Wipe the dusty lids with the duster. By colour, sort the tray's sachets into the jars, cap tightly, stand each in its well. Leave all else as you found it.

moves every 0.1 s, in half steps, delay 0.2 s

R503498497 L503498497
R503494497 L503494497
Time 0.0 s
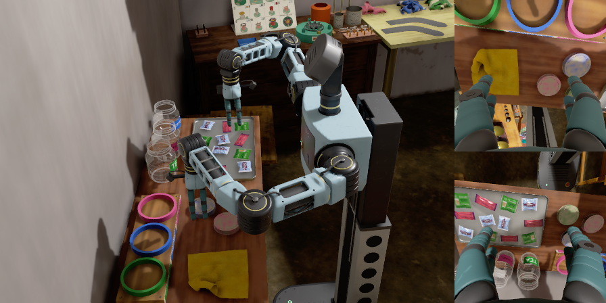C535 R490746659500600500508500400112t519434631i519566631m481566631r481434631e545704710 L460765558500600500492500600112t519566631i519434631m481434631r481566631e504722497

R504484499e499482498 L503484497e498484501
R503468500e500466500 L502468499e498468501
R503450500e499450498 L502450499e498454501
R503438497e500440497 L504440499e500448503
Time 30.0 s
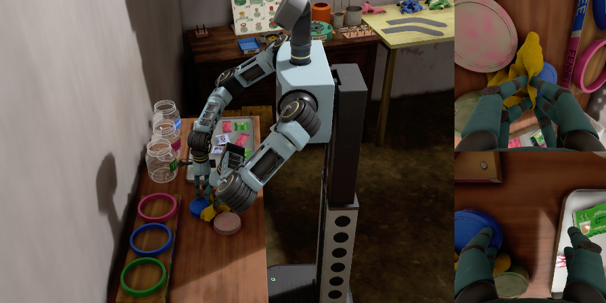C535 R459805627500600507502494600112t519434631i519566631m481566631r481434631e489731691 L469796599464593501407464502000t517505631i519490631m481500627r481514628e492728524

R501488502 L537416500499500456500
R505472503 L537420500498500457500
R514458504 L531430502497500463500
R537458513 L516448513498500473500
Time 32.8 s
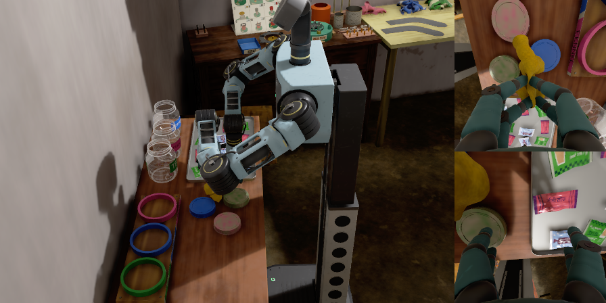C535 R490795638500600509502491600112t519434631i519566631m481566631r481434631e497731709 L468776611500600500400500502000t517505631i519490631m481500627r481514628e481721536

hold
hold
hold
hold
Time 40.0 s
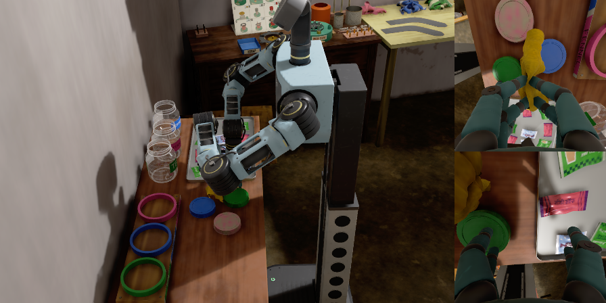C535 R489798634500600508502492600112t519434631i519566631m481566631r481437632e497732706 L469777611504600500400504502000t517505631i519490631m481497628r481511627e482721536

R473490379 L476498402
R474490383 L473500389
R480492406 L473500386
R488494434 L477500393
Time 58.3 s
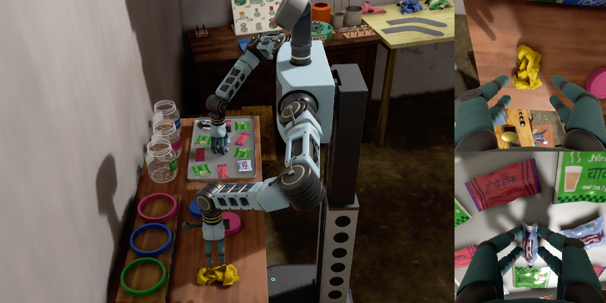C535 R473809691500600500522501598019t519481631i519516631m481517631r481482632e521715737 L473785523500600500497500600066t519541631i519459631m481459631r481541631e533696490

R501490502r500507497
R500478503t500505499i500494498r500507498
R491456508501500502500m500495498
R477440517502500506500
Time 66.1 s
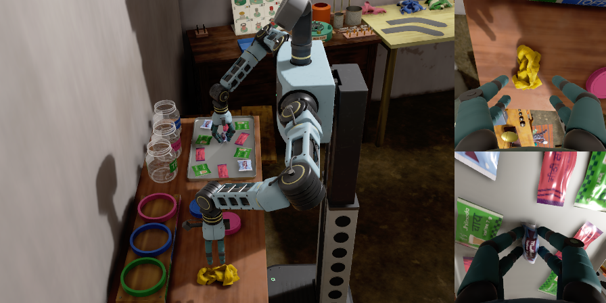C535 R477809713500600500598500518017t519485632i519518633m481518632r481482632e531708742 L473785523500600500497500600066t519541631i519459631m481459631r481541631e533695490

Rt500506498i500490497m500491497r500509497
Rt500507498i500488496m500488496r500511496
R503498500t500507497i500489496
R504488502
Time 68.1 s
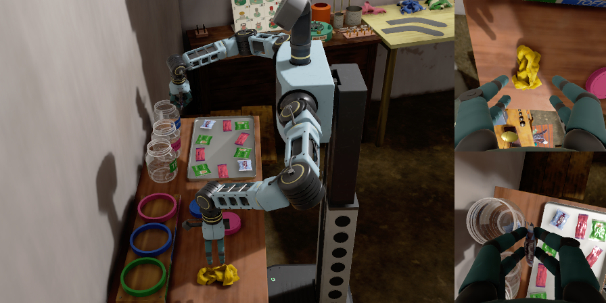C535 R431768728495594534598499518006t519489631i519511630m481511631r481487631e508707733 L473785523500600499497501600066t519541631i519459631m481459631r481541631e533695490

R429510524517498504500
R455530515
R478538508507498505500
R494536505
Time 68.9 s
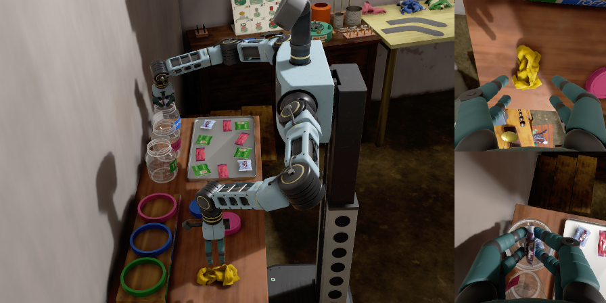C535 R414772734492589545598500518006t519489631i519511630m481511631r481487631e493710719 L473785523500600499497501600066t519541631i519459631m481459631r481541631e533695490

hold
hold
Rt500500499i500499498m500499498r500503498
Rt500491500i500509500m500509500r500493500
Rt500485500i500516500m500515500r500487500
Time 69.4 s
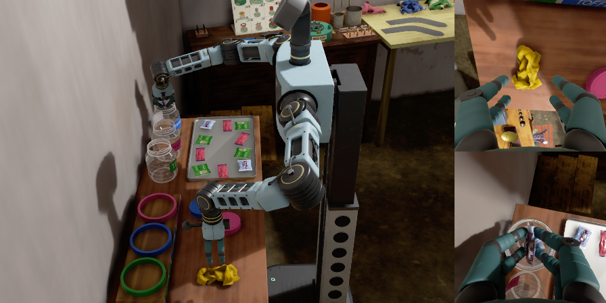C535 R414772734492589545598500518006t519489631i519511630m481511631r481487631e493710719 L473785523500600500497500600066t519541631i519459631m481459631r481541631e533695490

Rt500486500i500515501m500514501r500487500
Rt500489500i500512500m500511500r500490500
Rt500495500i500505500m500506500r500495500
Rt500499500i500501500m500502500r500499500
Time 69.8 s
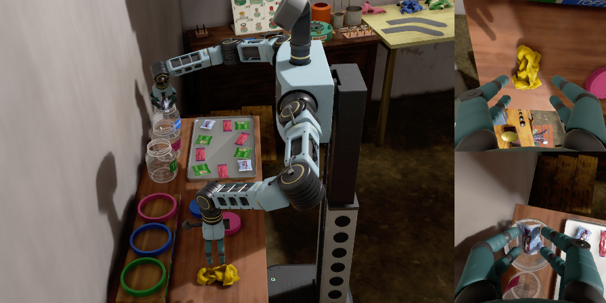C535 R414772734492589545598500518039t519472631i519527631m481527631r481473631e493710719 L473785523500600500497500600066t519541631i519459631m481459631r481541631e533695490

R503496500t500502500m500499500r500501500
R503484500
R510470502499502498500i500499500
R532458507493508498500
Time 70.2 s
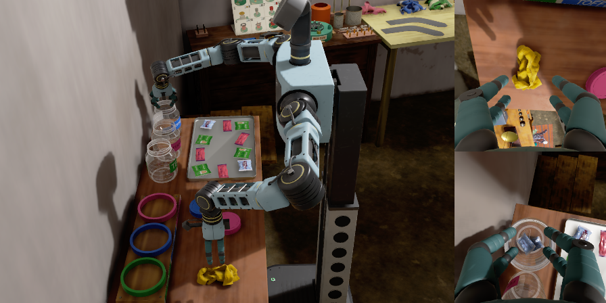C535 R414772734492589545598500518041t519471631i519528631m481529631r481472631e493710719 L473785523500600500497500600066t519541631i519459631m481459631r481541631e533695490

R560456512486516499500
R592470518479522500500
R617490523472528498500
R624518525469532498500
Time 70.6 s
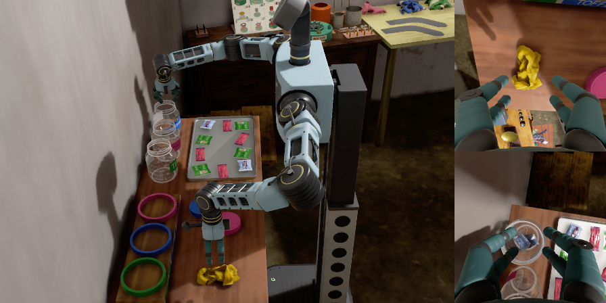C535 R419766735494591541599501513039t519472631i519528631m481528631r481472631e497708724 L473785523500600500497500600066t519541631i519459631m481459631r481541631e533695490

R619542525467534499500
R605570521467534502500
R592590518467534502500
R585600517469534503500
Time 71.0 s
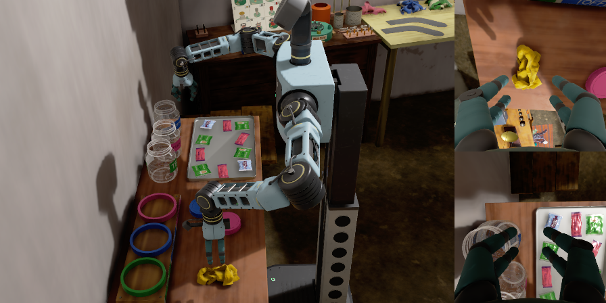C535 R440769738500597525600502494039t519472631i519528631m481528631r481472631e513706736 L473785523500600500496500600066t519541631i519459631m481459631r481541631e533695490

R580598516470532505500
R564580513475526505500
R548558509481518503500
R528532505
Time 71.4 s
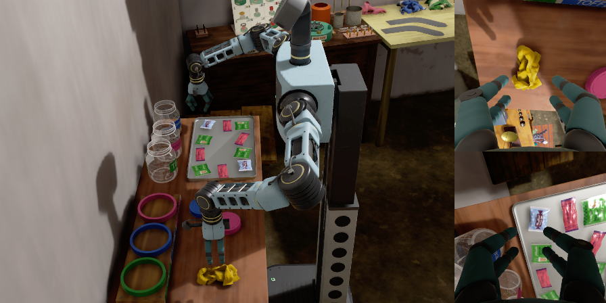C535 R455788741501600505596501473039t519472631i519528631m481528631r481472631e526706741 L473785523500600500497500600066t519541631i519459631m481459631r481541631e533695490

hold
R506502500498502501500
hold
hold
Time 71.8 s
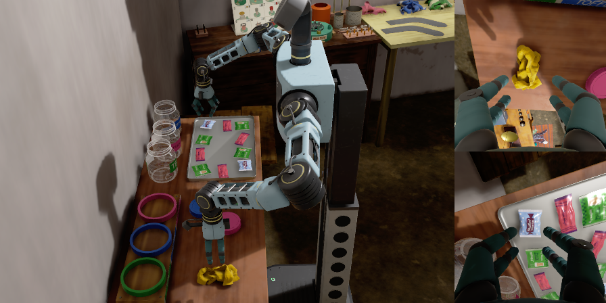C535 R458792742500600501595500469039t519472631i519528631m481528631r481472631e528706741 L473785523500600499496501600066t519541631i519459631m481459631r481541631e533695490

hold
R501528502t500497500i500503500m500503500r500497500
R501558504
R502574506500502500500e473530487
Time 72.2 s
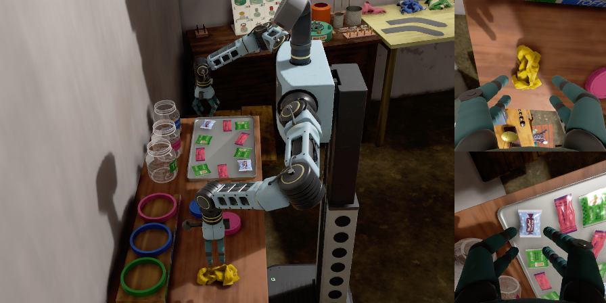C535 R458792742500600500595500469039t519472631i519528631m481528631r481472631e528706742 L473785523500600499497501600066t519541631i519459631m481459631r481541631e533695490

R502572506m500501500
R503560503
R504548502
R503530500
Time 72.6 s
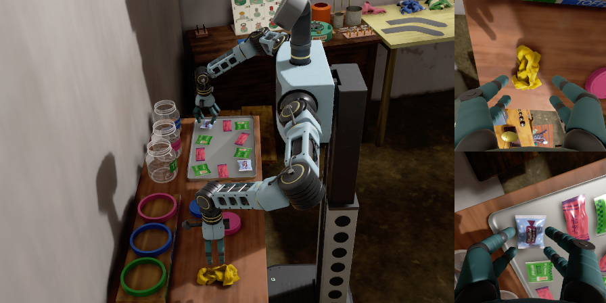C535 R458804743500600500595500468045t519470631i519530631m481530631r481470631e525710740 L473785523500600499497501600066t519541631i519459631m481459631r481541631e533695490

hold
R502504499
hold
hold
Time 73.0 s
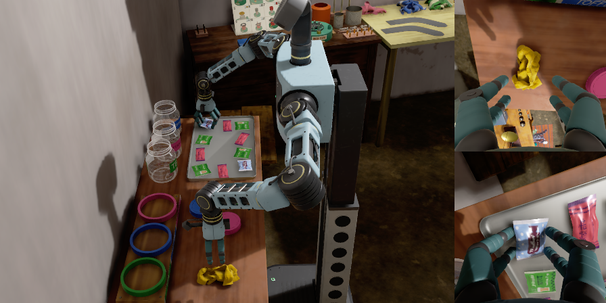C535 R458809743500600500595500468045t519469631i519531631m481530631r481469631e523713738 L473785523500600500496500600066t519541631i519459631m481459631r481541631e533695490

Rt500512500i500488500m500488500r500512500
hold
Rt500512500i500488500m500488500r500512500
Rt500512500i500488500m500488500r500513500
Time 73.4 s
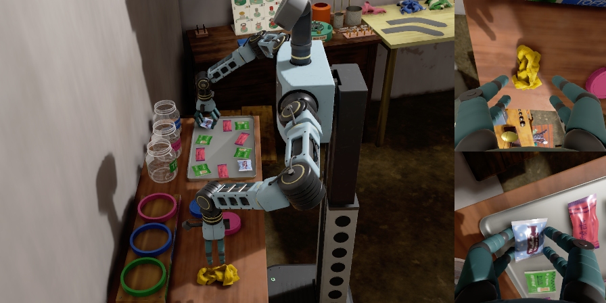C535 R458809743500600500595500468036t519474631i519527631m481527631r481473631e523713738 L473785523500600499497500600066t519541631i519459631m481459631r481541631e533695490

Rt500504500i500496500m500496500r500504500
Rt500505499i500493498m500493498r500507498
Rt500506498i500490497m500490497r500509497
Rm500491497r500509497
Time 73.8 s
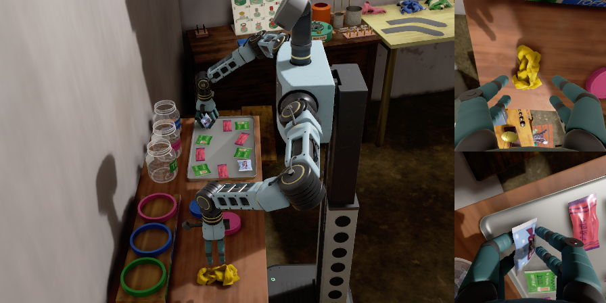C535 R458809743500600500595500468015t519486631i519516631m481516631r481484631e523713738 L473785523500600500497500600066t519541631i519459631m481459631r481541631e533695490

R503496500i500493498
R503486500t500504499i500495498
R500466500502498499500i500495498m500495498r500505499
R493442498504496499500
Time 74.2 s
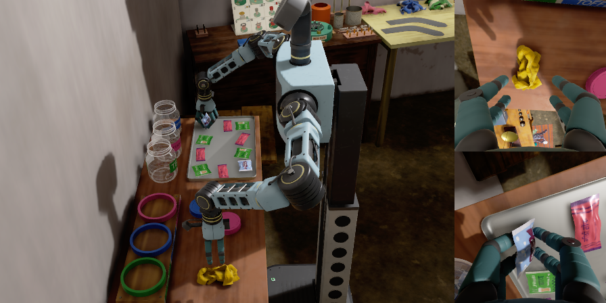C535 R458809743500600500595500468005t519490630i519511630m481511630r481490629e523713738 L473785523500600499497501600066t519541631i519459631m481459631r481541631e533695490

R479420494509490498500
R465404490514482498500t500503499i500494498
R453394488520478496500
R446390486523474496500
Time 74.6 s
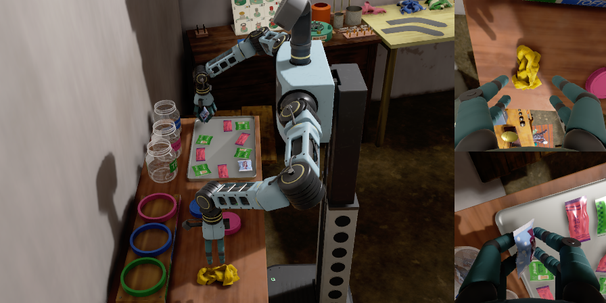C535 R456799743500600504596501472004t519491630i519511630m481511630r481491630e524710740 L473785523500600499497501600066t519541631i519459631m481459631r481541631e533695490

R440388485525472495500m500494498
R439388484526472496500
R433396483526472496500
R426412482527472498500
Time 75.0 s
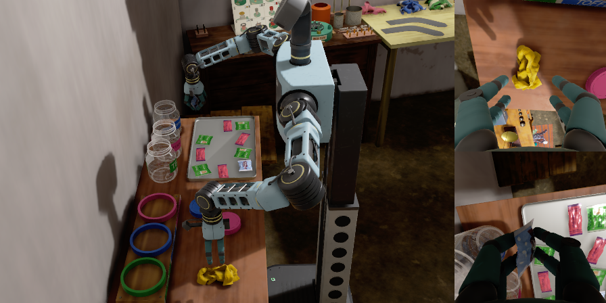C535 R446780740501599517599501487004t519491630i519511630m481510630r481491630e521707739 L473785523500600499497501600066t519541631i519459631m481459631r481541631e533695490

R411434479527470498500
R395460476528470499500
R391482475525472502500
R397500475524476503500
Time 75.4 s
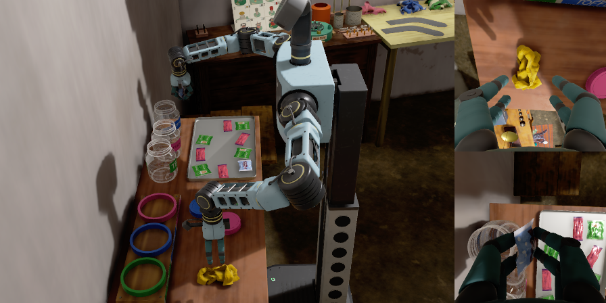C535 R432766738498595532600500504004t519491630i519511630m481510630r481491630e511706735 L473785523500600499497501600066t519541631i519459631m481459631r481541631e533695490

R422518480518480503500
R451532486513488502500
R476540494507492502500
R493536498
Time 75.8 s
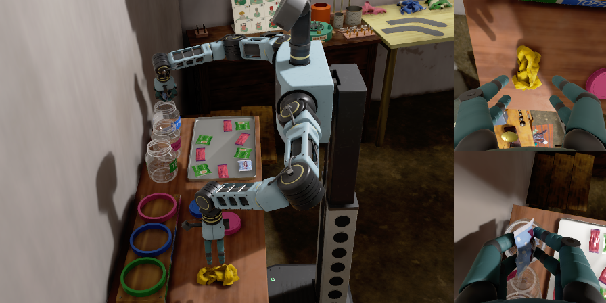C535 R416766734493590543598499518004t519491630i519511630m481510630r481491630e496708723 L473785523500600499497501600066t519541631i519459631m481459631r481541631e533695490

R500526500
hold
R503506500
hold
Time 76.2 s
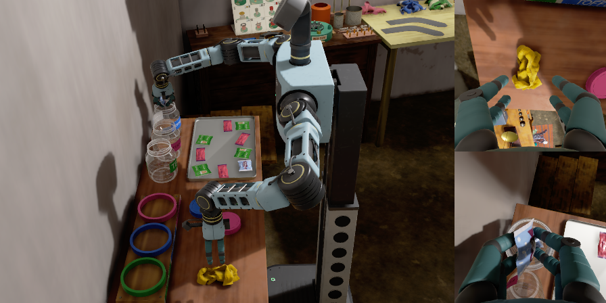C535 R414772734492589545598499520004t519491630i519511630m481510630r481491630e493710719 L473785523500600499497501600066t519541631i519459631m481459631r481541631e533695490

R503500500
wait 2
Rt500498500i500500499m500500499r500499499
Rt500488501i500509501m500510501r500489501
Rt500483501i500516501m500516501r500483501
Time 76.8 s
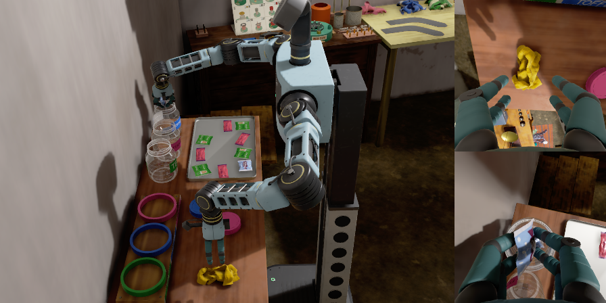C535 R414772734491589545598500520004t519491630i519511630m481510630r481491630e494710719 L473785523500600500497500600066t519541631i519459631m481459631r481541631e533695490

Rt500485501i500515501m500516501r500484501
hold
hold
hold
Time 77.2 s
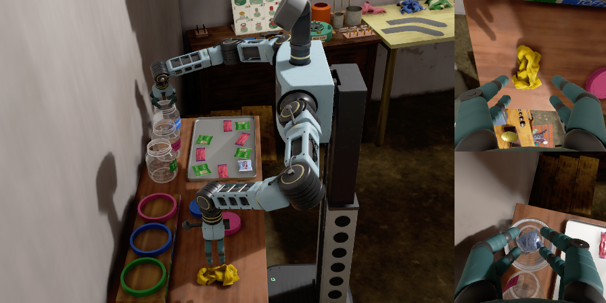C535 R414772734491589545598500520034t519475631i519525631m481524631r481476631e494710719 L473785523500600500497500600066t519541631i519459631m481459631r481541631e533695490

R503496500
R503486500
R508472501
R525462502496502501500
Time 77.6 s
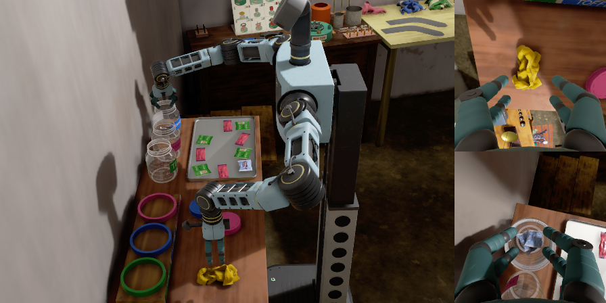C535 R414772734491589545598500520039t519473631i519527631m481528631r481472631e494710719 L473785523500600500497500600066t519541631i519459631m481459631r481541631e533695490

R546458505492504499500
R575474507486506499500
R598494510482508497500
R613518512478508495500
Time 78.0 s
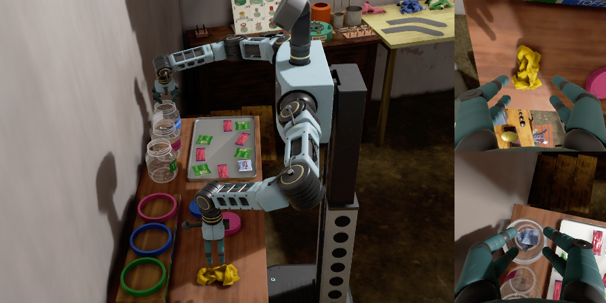C535 R418766734491590542598500519039t519473631i519527631m481528631r481472631e497708724 L473785523500600500497500600066t519541631i519459631m481459631r481541631e533695490

R617536510476508494500
R617548510475510495500
R616554509476510497500
R616556509476510497500
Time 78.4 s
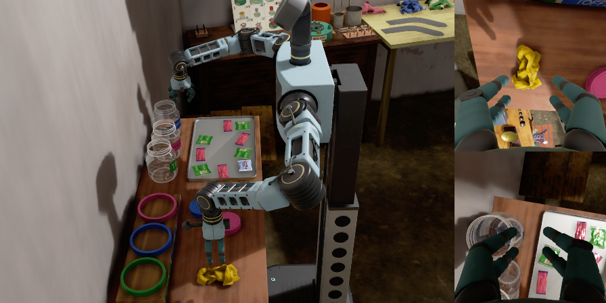C535 R436770735495595531599501515039t519473631i519527631m481528631r481472631e511707735 L473785523500600500496500600066t519541631i519459631m481459631r481541631e533695490

R616558509476510497500
R616558509475510495500
R614558510473510497500
R611556510476508497500
